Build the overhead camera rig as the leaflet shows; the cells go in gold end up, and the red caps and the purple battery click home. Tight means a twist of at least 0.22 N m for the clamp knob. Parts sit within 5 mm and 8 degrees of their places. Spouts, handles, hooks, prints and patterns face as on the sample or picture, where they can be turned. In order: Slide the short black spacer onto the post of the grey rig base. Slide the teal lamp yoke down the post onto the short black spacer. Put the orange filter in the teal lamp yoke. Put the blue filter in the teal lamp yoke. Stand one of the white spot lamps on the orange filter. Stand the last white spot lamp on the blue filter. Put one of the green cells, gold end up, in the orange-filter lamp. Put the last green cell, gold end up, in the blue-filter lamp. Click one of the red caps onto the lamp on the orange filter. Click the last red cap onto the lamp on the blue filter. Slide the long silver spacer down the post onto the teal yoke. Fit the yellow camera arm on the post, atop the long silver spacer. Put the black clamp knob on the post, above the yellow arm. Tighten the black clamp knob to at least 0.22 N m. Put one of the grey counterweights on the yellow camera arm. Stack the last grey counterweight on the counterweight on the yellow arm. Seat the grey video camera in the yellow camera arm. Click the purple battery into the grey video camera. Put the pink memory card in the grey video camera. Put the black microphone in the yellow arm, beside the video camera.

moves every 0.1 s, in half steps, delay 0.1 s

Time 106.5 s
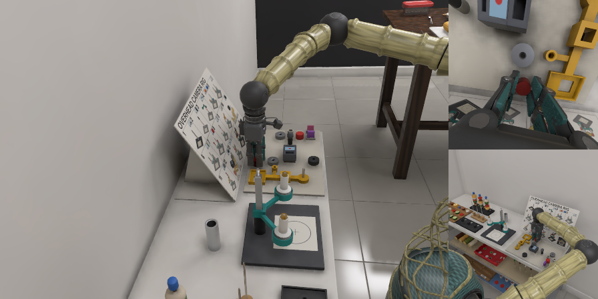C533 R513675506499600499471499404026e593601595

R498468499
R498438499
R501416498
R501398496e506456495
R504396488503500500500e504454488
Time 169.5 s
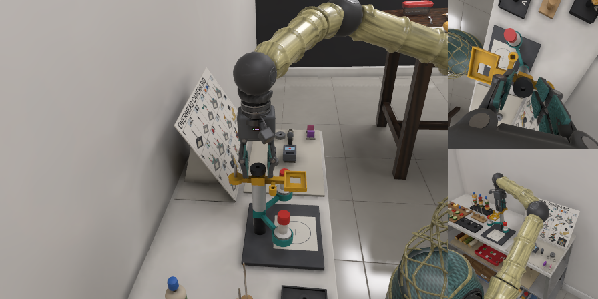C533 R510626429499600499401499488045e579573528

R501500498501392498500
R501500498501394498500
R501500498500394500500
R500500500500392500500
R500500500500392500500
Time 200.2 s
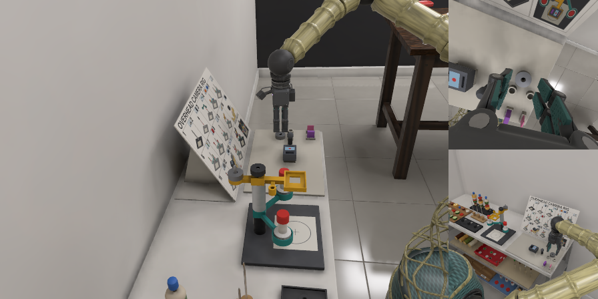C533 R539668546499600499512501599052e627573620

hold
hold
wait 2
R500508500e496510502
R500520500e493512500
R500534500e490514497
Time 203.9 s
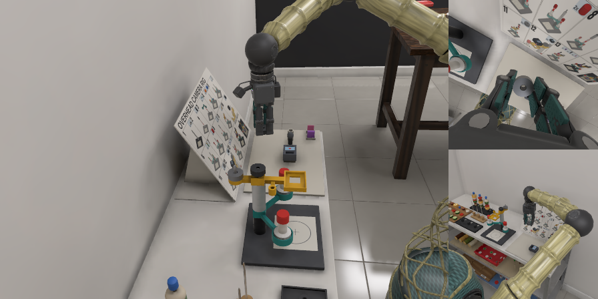C533 R517634486499600499493501600036e598558574

R467458407499490502500
R469458406499490502500
R467458405500492500500
R467460405502492501500
R467460405500492503500
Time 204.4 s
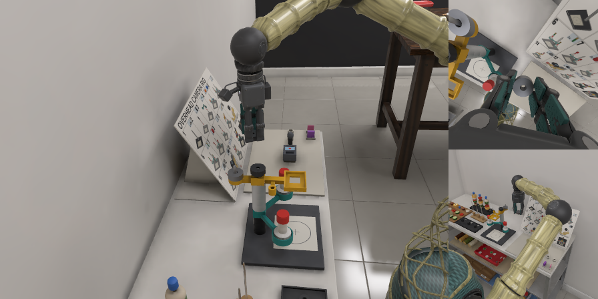C533 R508623461500600500484500599036e589558550

R469458406499492502500
R469458406499492502500
R469464409499492502500
R471472415
R478498436500498503500
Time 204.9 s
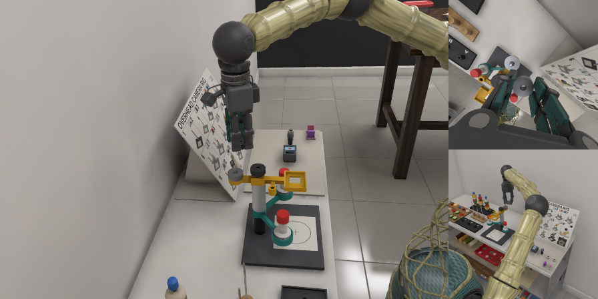C533 R499613437500600499478501598036e585561522

R484524458
R492530481
R498522496
R503510500
hold
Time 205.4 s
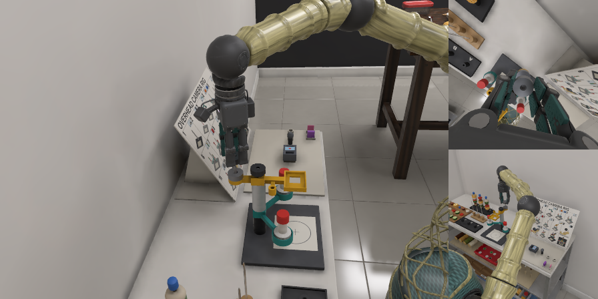C533 R497618431498600499478501597036e583565516

hold
hold
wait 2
R498508499
R497516500498498499500
R499520502
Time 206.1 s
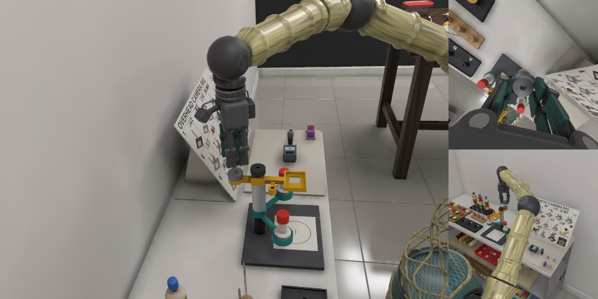C533 R497619431498600499477501597036e583566516

R502520501
R502520501
R500522500
R500518500
R500512500
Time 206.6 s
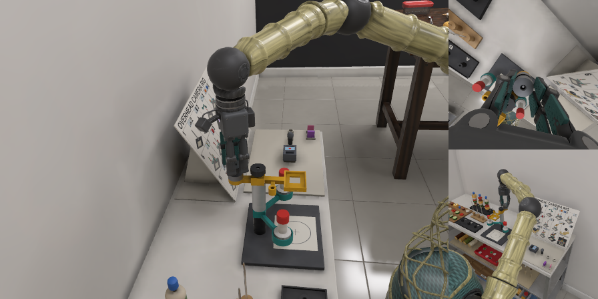C533 R497625431499600498477501597036e582568518

hold
hold
hold
R500500500500500500514
hold
hold
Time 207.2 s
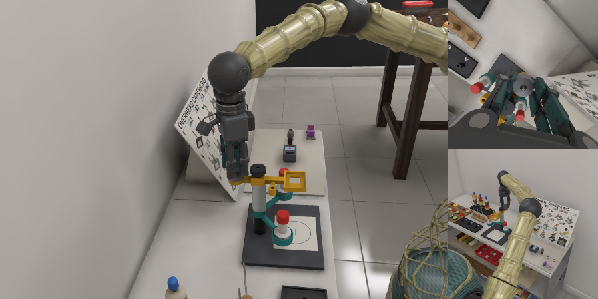C533 R497626431499600498477501597041e581568518

hold
hold
hold
R501484498
R502466501500500500508
R506444509500498500500
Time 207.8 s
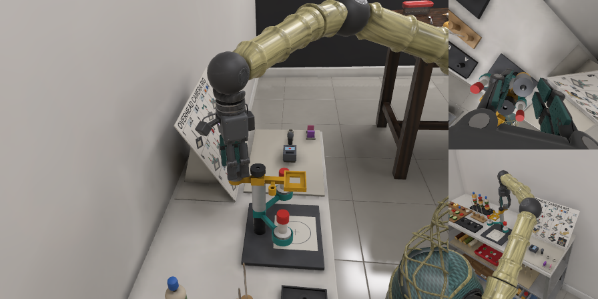C533 R497624431499600498477501597050e582567517

R511436521500494500500
R525456544500488500500
R536490562500480500500
R541522579501470498500
R544542584501462498500
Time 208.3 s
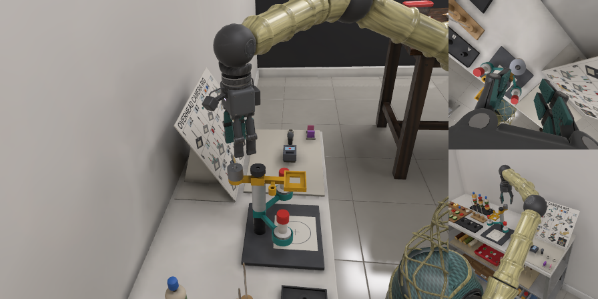C533 R503615442498600498466501594058e585560534

R549554585501460498500
R549554585500460500500
R548552586498460499500
R548552586500458497500
R548554586501460498500
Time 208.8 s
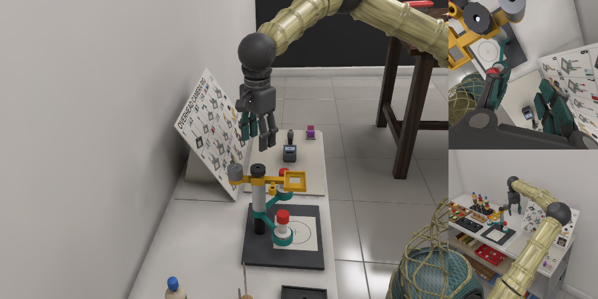C533 R516629464498600498434500575058e590564563

R549554585501460498500
R549554585501460498500
R547552583501460498500
R546554585501460498500
R546554585501460498500
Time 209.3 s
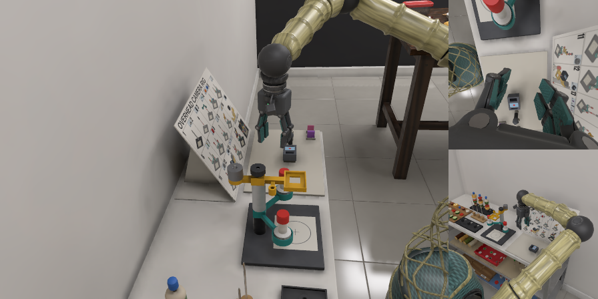C533 R529644487499600499411499545058e598572588

R549552585501464498500
R548550582501468498500
R541550571501478498500
R532550557501488498500
R517538533
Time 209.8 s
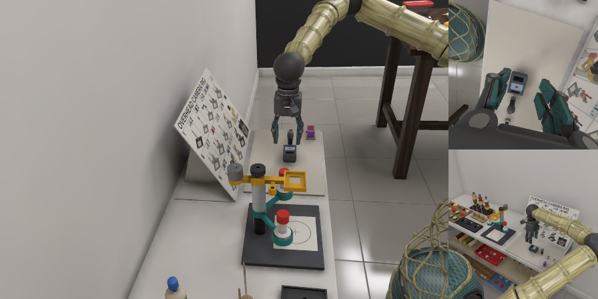C533 R541658508499600499402499519058e609580607

R506524512
R500510500
hold
hold
hold
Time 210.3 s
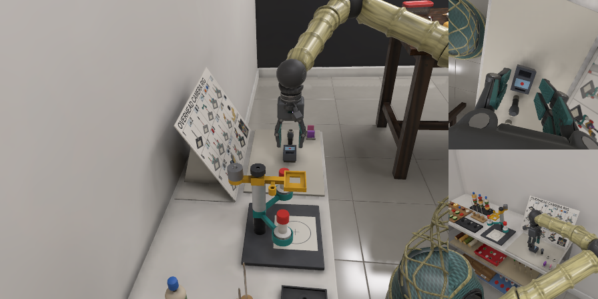C533 R542662511500600499402500518058e609581608

hold
R502510501
R502522501
R502534501e495522504
R502538501
R500530500
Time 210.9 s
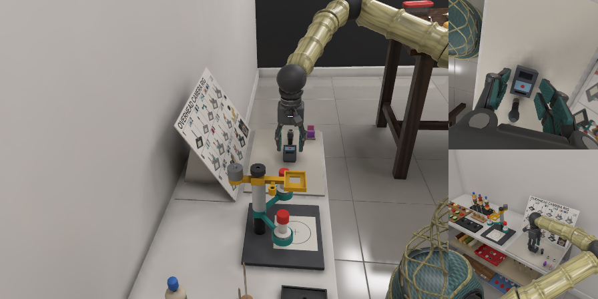C533 R542669512500600499402500518058e608585609

R501516498
R501506498
hold
R500500500500500500479
hold
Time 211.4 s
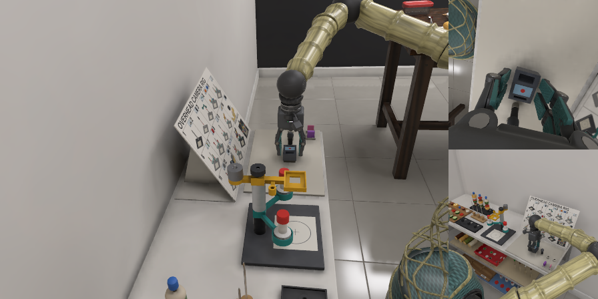C533 R542671512500600499402500518055e608586609

hold
hold
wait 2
R500486500500500500490
R500470497
R498446489
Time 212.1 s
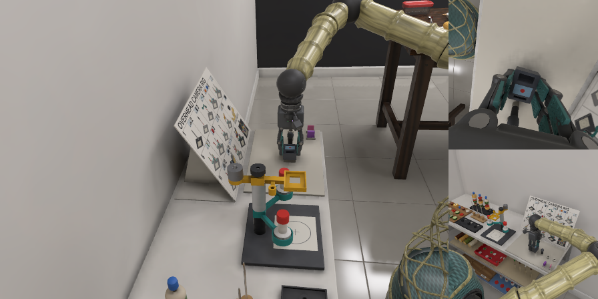C533 R542668512500600499402500518044e608584609

R498428476
R493426450
R491434423
R489444409500498500500e460472434
R490448404
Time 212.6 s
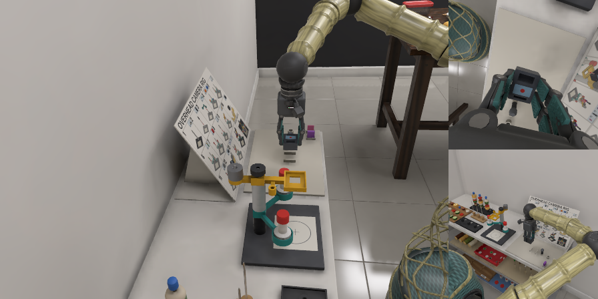C533 R540651496500600500401500517044e603575598

R490450404
R490450404
R490450404
R489450406499498502500
R489450406
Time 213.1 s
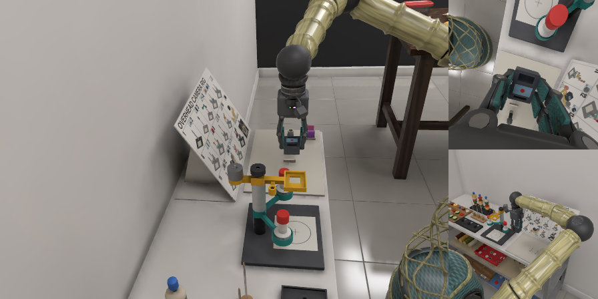C533 R537637471500600499401500516044e594567577

R490450404
R490448404
R490448404
R490450404500498503500
R489452406
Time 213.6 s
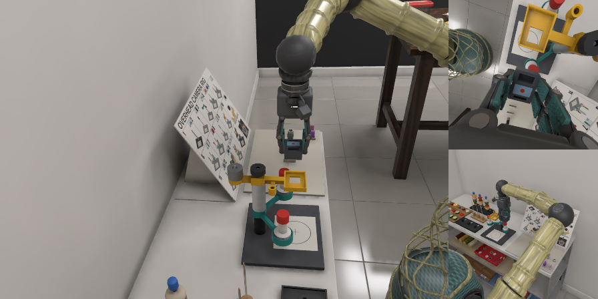C533 R534624446499600499401499516044e588561553

R491456410
R492466418
R494494438
R497520458
R497528480
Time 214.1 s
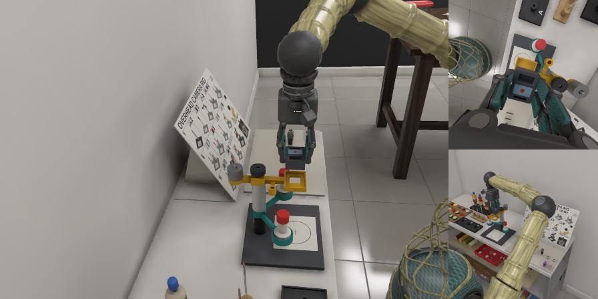C533 R532619426499600500401499515044e586560535

R499520494
R500510500
hold
hold
hold
hold
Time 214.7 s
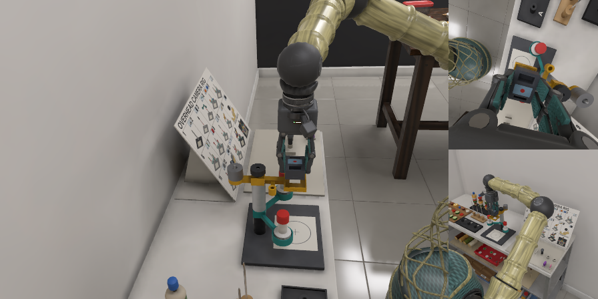C533 R532622426499600499401499515044e585561534

R502510501
R503522502498500499500
R502528501
R502526501
R501522498
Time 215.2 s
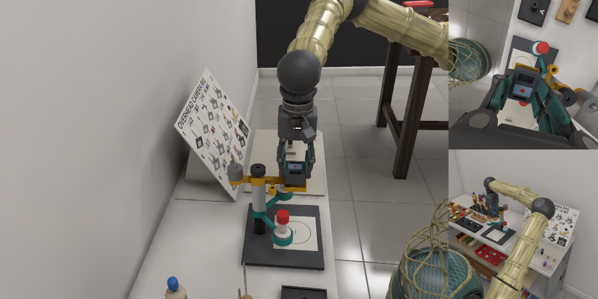C533 R532628426499600499401499515044e584563535

R501516498
R500508500
hold
hold
R500502500500500500511
hold
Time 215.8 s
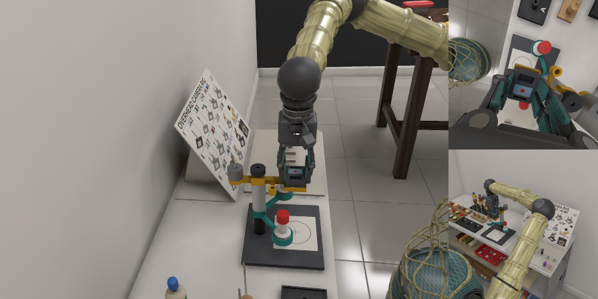C533 R532630426499600499401499515044e583564535

hold
hold
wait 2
R500484500
R502468501500500500481
R504452511
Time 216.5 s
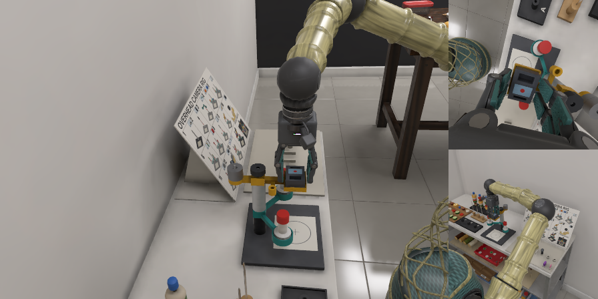C533 R532628426499600499401499515055e584563535

R508450526500496500500
R514472554500490500500
R522500577500482500500
R526522595501470498500
R528530599501460498500
